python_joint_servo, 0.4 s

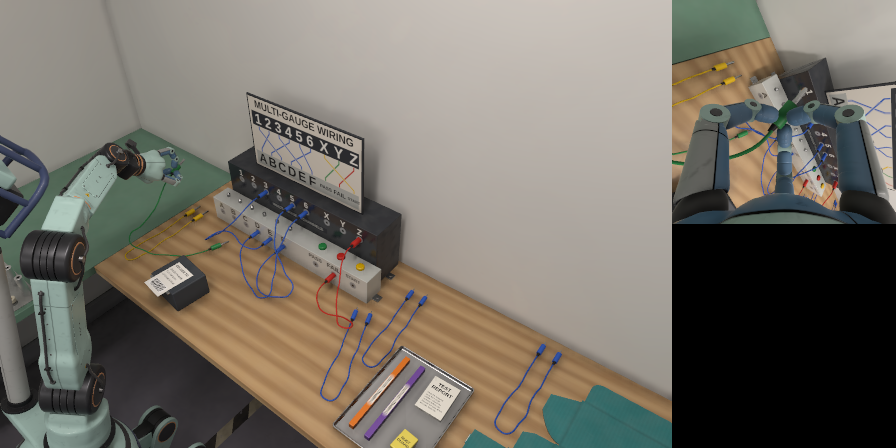R joints -40 -6 91 -47 41 109, 545 257 274, 79 15 -60, 45 -80 40, 13, tips 0 -16 133, 10 6 131, -13 8 132. Torso joints 19. Base. Camera -168 -976 1186, 58 50 -65, 64 -77 -3
arm.servo_j([-0.701, -0.101, 1.595, -0.816, 0.712, 1.911])
arm.gripper.move(0.013)
arm.move_thumb(0.000, -0.016, 0.133)
arm.move_index(0.010, 0.006, 0.131)
arm.move_middle(-0.013, 0.008, 0.132)
torso.move(0.019)
base.move(0.000, 0.000, 0.000)

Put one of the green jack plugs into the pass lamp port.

arm.servo_j([-0.566, -0.166, 1.496, -0.262, 0.526, 1.192])
arm.gripper.move(0.000)
arm.move_thumb(0.000, -0.005, 0.125)
arm.move_index(0.007, 0.004, 0.129)
arm.move_middle(-0.002, -0.004, 0.121)
